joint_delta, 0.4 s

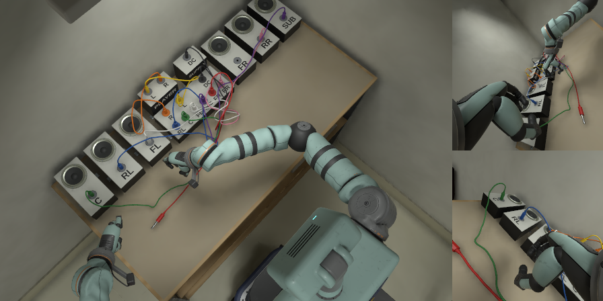R joints 76 32 -52 90 69 -84 82, 610 7 94, -4 21 -98, 98 22 1, 12, tips 14 22 91, 14 57 91, 5 37 62. L joints 101 95 -85 108 136 -39 -17, 554 254 231, 17 -20 -97, -64 73 -26, 12, tips 14 -22 90, 14 -57 91, 5 -37 62. Torso joints 163. Base. Camera 214 192 1421, 23 -24 -94, -73 -69 0

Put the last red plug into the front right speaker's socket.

R421432516509395621572501t500500500i500500500m500500500 L500500500500500500500499t500500500i500500500m500500500
